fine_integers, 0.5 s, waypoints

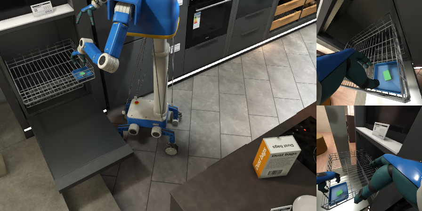R 442 -15 1148, 5 56 -83, 100 -7 1, 96, tips 15 -12 123, 21 106 124, 4 106 125. L 451 193 944, 1 0 -100, -97 24 -1, 52, tips 15 -13 124, 21 -80 125, 4 -80 125. Base. Camera -360 1754 2167, 11 -70 -71, -99 -15 0
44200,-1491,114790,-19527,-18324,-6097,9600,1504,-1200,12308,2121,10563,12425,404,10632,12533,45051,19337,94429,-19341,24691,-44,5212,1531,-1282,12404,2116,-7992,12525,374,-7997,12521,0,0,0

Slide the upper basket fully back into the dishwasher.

44153,-1347,114835,-19503,-18312,-6142,9600,1501,-1198,12308,2122,10561,12426,403,10630,12534,38838,28986,93629,-18348,25346,-462,3483,1509,-2150,12405,2116,-7086,12511,373,-7103,12505,-2,28,-5
